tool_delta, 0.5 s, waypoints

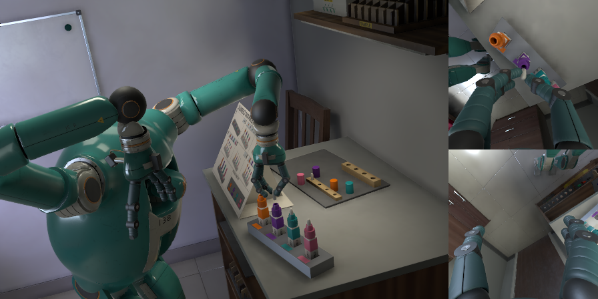R -222 486 920, 0 100 0, 38 0 93, 126, tips 0 -75 146, 12 74 147, -12 74 147. L 46 654 1272, 0 100 1, 94 1 -35, 9, tips 0 11 146, 12 -10 147, -12 -21 147. Base. Camera 832, -5 37 93, 99 14 0

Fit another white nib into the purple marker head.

R501501500500500500500 L500501503500500500491t500498499i500505498m500500499 B500500500
